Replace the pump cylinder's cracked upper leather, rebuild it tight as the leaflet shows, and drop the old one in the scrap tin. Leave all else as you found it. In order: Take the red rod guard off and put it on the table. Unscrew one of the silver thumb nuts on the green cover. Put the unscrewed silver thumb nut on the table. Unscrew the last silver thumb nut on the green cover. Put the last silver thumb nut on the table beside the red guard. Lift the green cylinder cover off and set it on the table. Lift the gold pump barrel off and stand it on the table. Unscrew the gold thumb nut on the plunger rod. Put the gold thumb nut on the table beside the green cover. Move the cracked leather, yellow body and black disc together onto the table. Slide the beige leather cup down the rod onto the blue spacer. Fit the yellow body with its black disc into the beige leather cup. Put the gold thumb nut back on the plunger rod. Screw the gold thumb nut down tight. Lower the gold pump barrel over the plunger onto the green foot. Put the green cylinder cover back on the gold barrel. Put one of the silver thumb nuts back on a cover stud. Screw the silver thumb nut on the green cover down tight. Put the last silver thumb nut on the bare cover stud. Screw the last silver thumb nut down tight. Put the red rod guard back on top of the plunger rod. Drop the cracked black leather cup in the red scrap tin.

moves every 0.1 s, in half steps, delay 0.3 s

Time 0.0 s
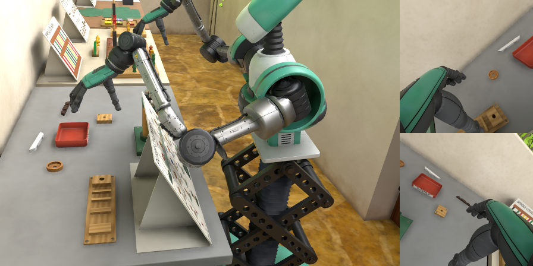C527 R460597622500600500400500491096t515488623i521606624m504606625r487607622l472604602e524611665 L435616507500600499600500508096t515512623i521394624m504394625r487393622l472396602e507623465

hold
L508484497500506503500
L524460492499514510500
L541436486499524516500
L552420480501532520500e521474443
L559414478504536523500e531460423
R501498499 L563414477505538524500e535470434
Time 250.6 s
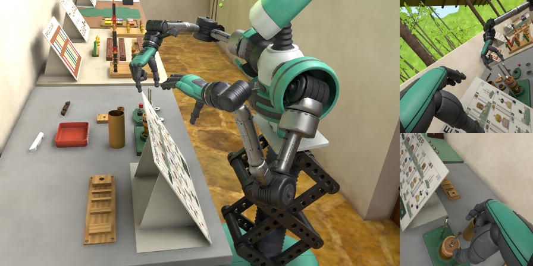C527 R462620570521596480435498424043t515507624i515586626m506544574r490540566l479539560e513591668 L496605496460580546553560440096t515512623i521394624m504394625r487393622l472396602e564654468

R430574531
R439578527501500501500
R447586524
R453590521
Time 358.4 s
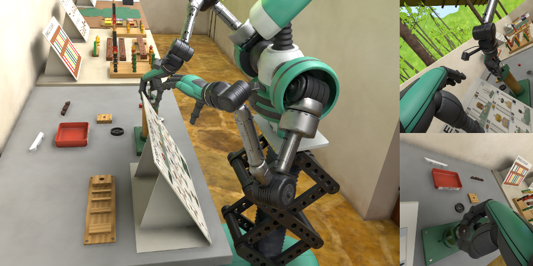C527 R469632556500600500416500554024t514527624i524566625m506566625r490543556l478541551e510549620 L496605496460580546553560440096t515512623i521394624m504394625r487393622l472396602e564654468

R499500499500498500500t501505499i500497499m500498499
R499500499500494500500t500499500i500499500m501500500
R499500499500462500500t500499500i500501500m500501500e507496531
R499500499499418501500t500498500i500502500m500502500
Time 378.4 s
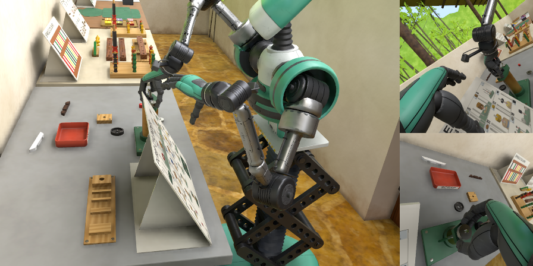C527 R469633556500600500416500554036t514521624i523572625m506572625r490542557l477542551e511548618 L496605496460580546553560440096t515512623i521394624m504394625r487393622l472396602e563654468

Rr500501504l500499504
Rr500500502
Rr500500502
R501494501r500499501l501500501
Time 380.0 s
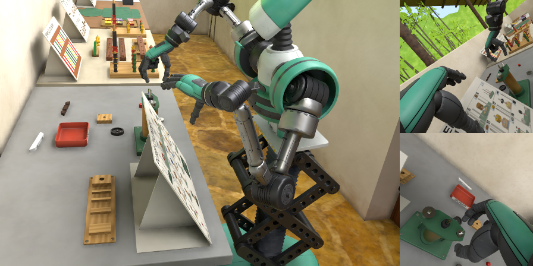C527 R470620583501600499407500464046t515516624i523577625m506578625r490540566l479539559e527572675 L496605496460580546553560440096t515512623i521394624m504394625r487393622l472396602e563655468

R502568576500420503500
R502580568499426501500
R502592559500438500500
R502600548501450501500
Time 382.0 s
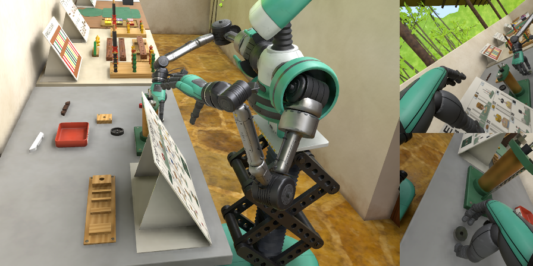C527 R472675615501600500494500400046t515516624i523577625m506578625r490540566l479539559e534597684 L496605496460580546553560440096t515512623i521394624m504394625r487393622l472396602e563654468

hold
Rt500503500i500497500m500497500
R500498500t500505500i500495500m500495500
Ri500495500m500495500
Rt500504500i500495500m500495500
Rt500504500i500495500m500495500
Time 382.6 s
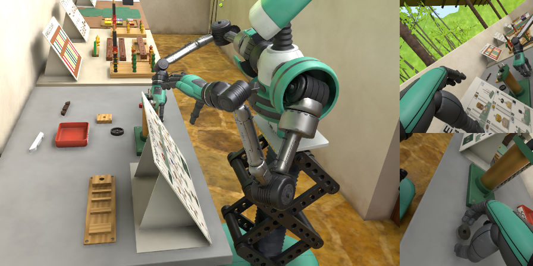C527 R472676615501600500494500400044t515517624i523575625m506576625r490540566l479539559e534597684 L496605496460580546553560440096t515512623i521394624m504394625r487393622l472396602e563654468

Ri500495500m500495500
Rt500504500i500495500m500495500
Rt500504500i500495500m500495500
Rt500504500i500499500m500495500
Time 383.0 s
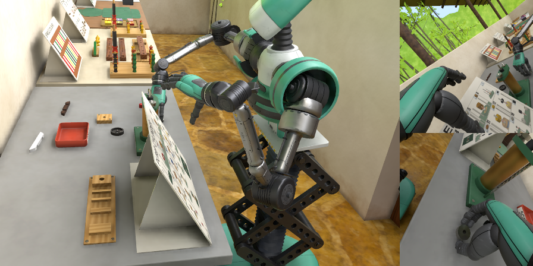C527 R472676615501600500494500400032t515522624i523569625m506570625r490540566l479539559e534597684 L496605496460580546553560440096t515512623i521394624m504394625r487393622l472396602e563654468

Rt500501500i500498500m500499500
Rt500506499i500496499m500498499r500500499l500500499
Rt501512497i499493498m500495497r500500497l500500497
Rt501510498i499494499m500496498
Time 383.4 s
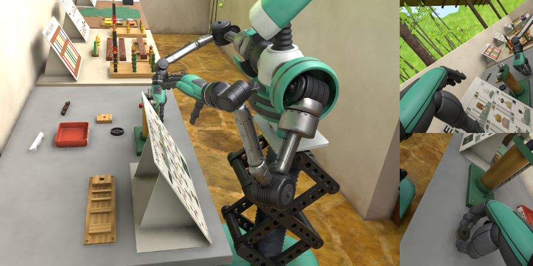C527 R472676614501600500494500400027t515524625i524566626m506566626r490540566l479539559e534597684 L496605496460580546553560440096t515512623i521394624m504394625r487393622l472396602e563654468

Rt501511497i499494498m500495498r500500497l501500497
R500494500i499493498r500500497l501501498
R500478500m500494498l501501498
R500456497t501512498r500500497l500500498
R498432490500502500500l500500498
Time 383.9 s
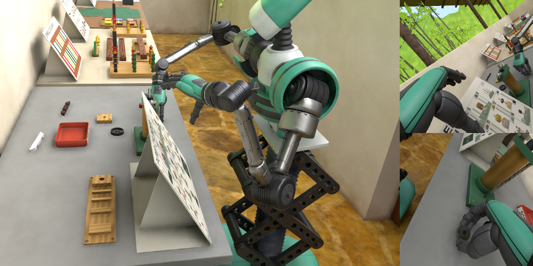C527 R472675615501600500494500400025t515525624i524565625m506565625r490540562l479540556e534597684 L496605496460580546553560440096t515512623i521394624m504394625r487393622l472396602e563654468

R497414483500508500500t501513497r500501497l500500498
R493406472500514500500t501515496i499492498m500494498l500501498
R490406461500518500500m500493498
R487408452500520500500r499501499l500501499
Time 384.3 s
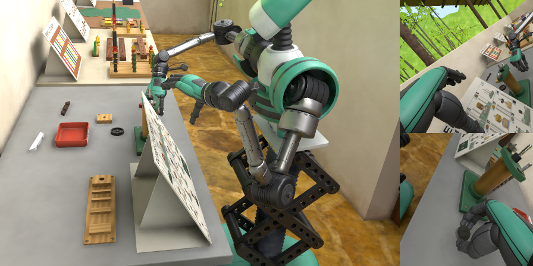C527 R471662613500600500491500400025t515525624i524565625m506565625r491540559l479540553e537596685 L496605496460580546553560440096t515512623i521394624m504394625r487393622l472396602e563654468

R487408447501522499500l500501499
R487410444501526499500
R485414442500528500500r500501499
R485420437500528500500
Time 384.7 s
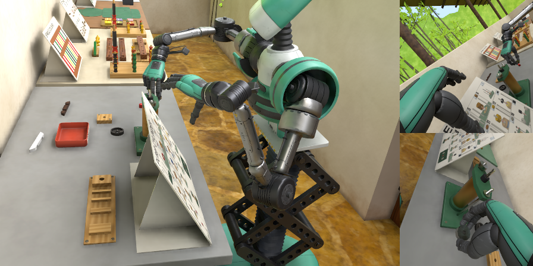C527 R469642603500600500476500403024t515526624i524565626m507565625r490542557l478541551e534592683 L496605496460580546553560440096t515512623i521394624m504394625r487393622l472396602e563654468

R484426435500528500500
R485442440499528499500e466456469
R487464449497524500500e475460471
R493496469499514501500e485480483
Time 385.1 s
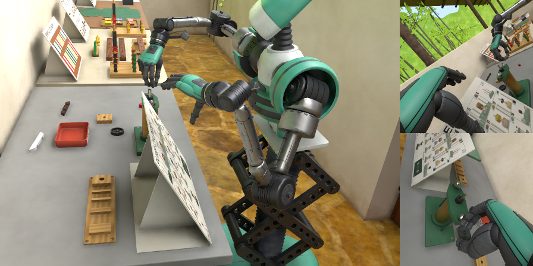C527 R465624589500600500457500410024t515526624i524565626m507565625r490542556l478542551e526584678 L496605496460580546553560440096t515512623i521394624m504394625r487393622l472396602e563654468

R497520489500506500500
R499518499
hold
hold
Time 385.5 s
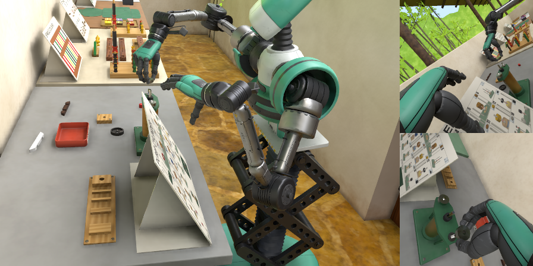C527 R463622582501600500446500416024t515526624i524565626m507565625r490542556l478542551e522579674 L496605496460580546553560440096t515512623i521394624m504394625r487393622l472396602e564654468

hold
R503502500500500503500
R503506500500500506500
R501514501
R500522500499500501500
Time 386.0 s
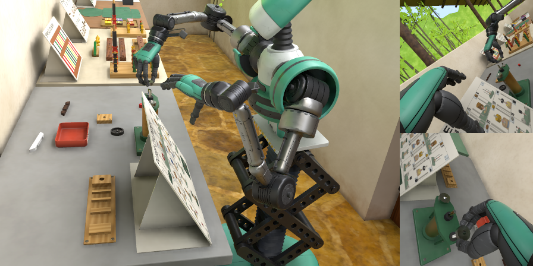C527 R463623582500600500446500416024t515526624i524565626m507565625r490542556l478542551e522580674 L496605496460580546553560440096t515512623i521394624m504394625r487393622l472396602e564654468

R500524500
R500520500
R500520500
R501518499
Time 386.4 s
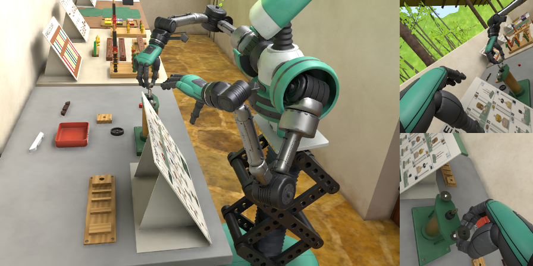C527 R463627582498600499446498416024t515526624i524565626m507565625r490542556l478542551e522581675 L496605496460580546553560440096t515512623i521394624m504394625r487393622l472396602e564654468

R500510500
R500502500
Rt502515496r500501500
hold
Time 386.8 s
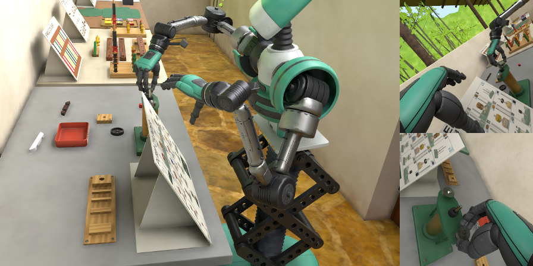C527 R463631582498600499446498416024t515526624i524565626m507565625r490542556l478542551e522582675 L496605496460580546553560440096t515512623i521394624m504394625r487393622l472396602e564654468

R500500500500506500500
R501502501500538497500
R501502501501574496500
R501502501501592496500e488466481
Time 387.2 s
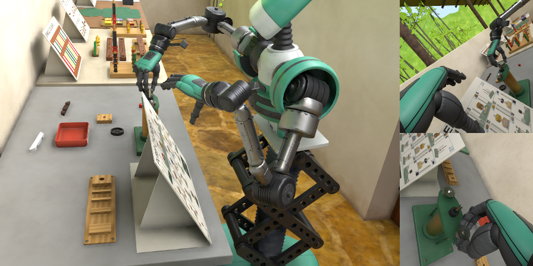C527 R463631582498600499445498417024t516526624i524565626m507565625r490543556l478542551e522582675 L496605496460580546553560440096t515512623i521394624m504394625r487393622l472396602e564654468

R501502501501598496500
R501502501501602499500
R500502500503604500500e452448428
R500502500501606499500
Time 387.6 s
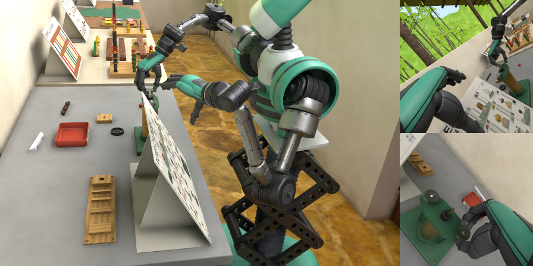C527 R463631582501600499407500465024t516526624i525565626m507565625r490543556l478542551e519576671 L496605496460580546553560440096t515512623i521394624m504394625r487393622l472396602e564654468

R500502500503608497500e449458403
R500502500503606497500
R501502501503606497500e460480405
R501504501503606497500
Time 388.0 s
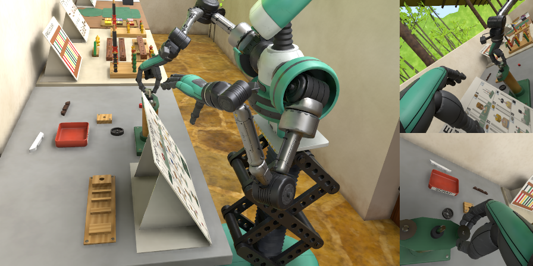C527 R463631582500600498409501541024t516526624i524565626m507565625r490543556l478542551e509567654 L496605496460580546553560440096t515512623i521394624m504394625r487393622l472396602e564654468

R501504501503606497500e479482414
R501504501503606497500e493470417
R501502501501606496500e498474424
R501502501501594496500e495492446
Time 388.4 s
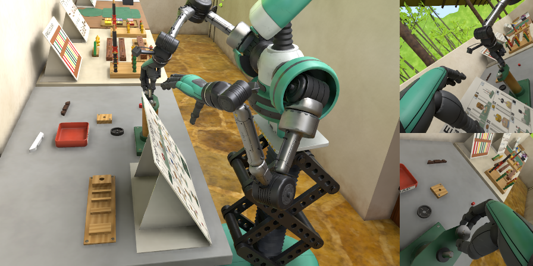C527 R463631582500600499465501594024t516525624i524564625m507564625r490543556l478542551e503563636 L496605496460580546553560440096t515512623i521394624m504394625r487393622l472396602e564654468

R501504501500576497500e496498463
R503504500500564497500e515470446
R503504500500556497500e532450428
R500502500500534500500e524466448
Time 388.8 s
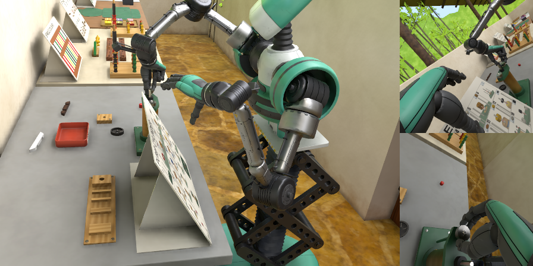C527 R464631582500600500533500595024t515525624i524564625m507564625r490543556l478542551e502560624 L496605496460580546553560440096t515512623i521394624m504394625r487393622l472396602e563654468

hold
hold
Rt503515497i498493498m499495498
R501504501499496499500t501507499i499497499m500497499
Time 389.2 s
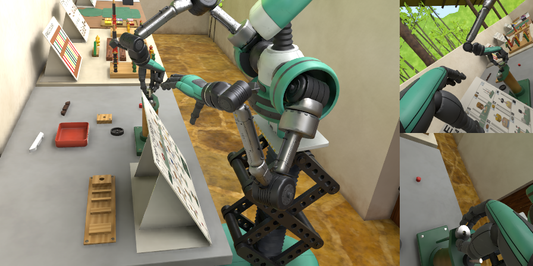C527 R464631583500600500556500583024t516525624i524564625m507564625r490543556l478542551e507553614 L496605496460580546553560440096t515512623i521394624m504394625r487393622l472396602e563654468

R501504501499486499500t501500500i501500500m501500500e495506511
R501504501499450499500t500499500i501501500m501501500e491510530
R500504500500410500500t499499500i500502500m500502500
R499502499499392501500t499499500i500503500m500503500
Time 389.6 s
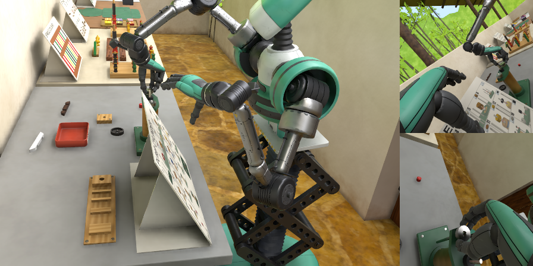C527 R464631583500600500552500585025t516524624i524564625m506564625r490543556l478542551e506553615 L496605496460580546553560440096t515512623i521394624m504394625r487393622l472396602e563654468

R501498499499388501500t499498500i500504500m500504500
R501498499499388501500t499496500i500506500m500506500r500500503l500500502e514498579
R501498499499388501500t499498500i499505500r500498506l500499503e506522602
R500500500499390501500t500501500r500499504l501498506e506540613
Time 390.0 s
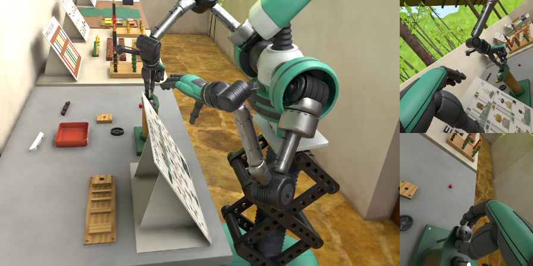C527 R463632583501600500482501598031t516522625i525567625m507567625r490543556l478542551e509550624 L496605496460580546553560440096t515512623i521394624m504394625r487393622l472396602e563654468

R500498500497390503500t500502500r500497504l500499503
R501498499497388503500r500498504e528554614
R501498499499388501500l500500502
R501500501499390501500
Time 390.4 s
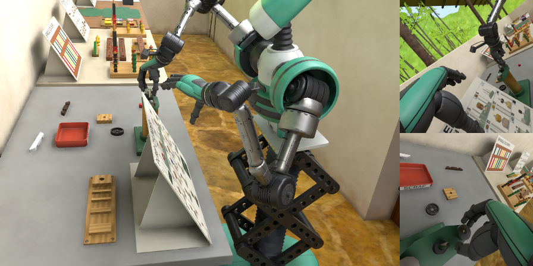C527 R463631582501600500415501552037t515521625i524572625m507572625r490541562l479540556e511557647 L496605496461580546553560440096t515512623i521394624m504394625r487393622l472396602e563654468

R500500503499392501500r500501502
R499500501497398500500l500500501
R499500501497406500500
R500498500496410502500
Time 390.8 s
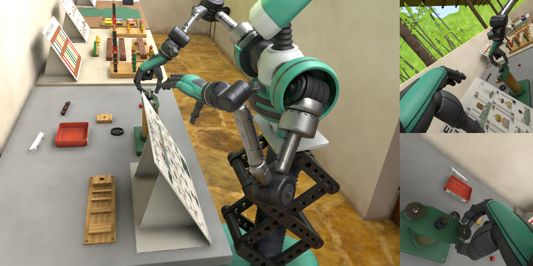C527 R464631582501600501404501472036t515521625i524572625m507572625r490540565l478540558e519570668 L496605496460580546553560440096t515512623i521394624m504394625r487393622l472396602e563654468

R500498500497410500500l501499501e498540511
R499498501497418500500e486544503
R499500501496448499500
hold
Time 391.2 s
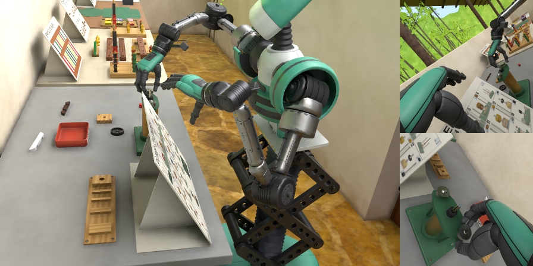C527 R464631582500600501444501417036t515521625i524572625m507572625r490540566l478540559e522580674 L496605496460580546553560440096t515512623i521394624m504394625r487393622l472396602e563655468

hold
hold
R500500500500504500500t500503500i500497500m500497500
R500500500500506500500t500506500i500495500m500495500
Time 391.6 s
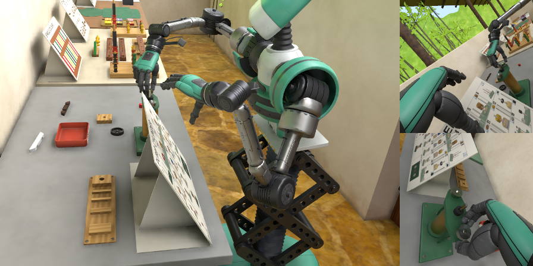C527 R464631582500600499464499407036t515521625i524572625m507572625r490540566l479539559e520584674 L496605496460580546553560440096t515512623i521394624m504394625r487393622l472396602e563654468

R500500500500506500500i500495500
R500500500500512500500t500501500i500499500m499500500
R500500500501542499500t501512497i499495499m499494498r500500499l500500499
R500500500501574499500t502529490i498487496m499486495r500500497l500500498
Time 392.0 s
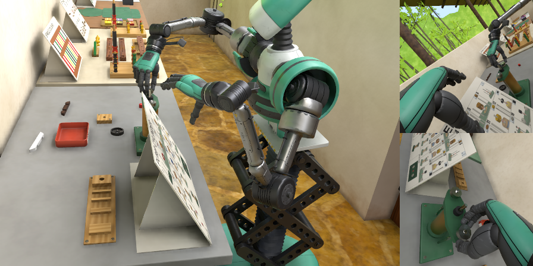C527 R464631582500600499461499408028t515526625i524568625m507569625r490540566l479539559e520584674 L496605496460580546553560440096t515512623i521394624m504394625r487393622l472396602e563654468

R500498500500590500500t505540480i497479492m499480491l500500497
R500498500500596500500t505537482i498481493m500482492r500500497
R499498499501600499500t504535484i498480493r500500497l501501498e470458461
R497500500501606499500t503532487i497481494m500483493r500500497l501501498
